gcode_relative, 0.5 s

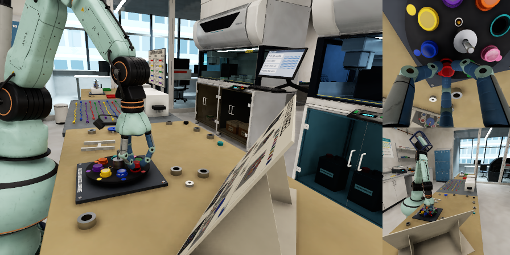R 179 -332 55, 1 0 -100, 89 46 1, 19, tips 0 -15 146, 16 9 146, -16 10 146. Base. Camera -86 -878 328, 63 73 -27, 76 -65 4

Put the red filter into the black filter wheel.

G91 G1 X-2.5 Y-0.8 Z-3.2 A0.1 B0.2 C0.0 S4.3
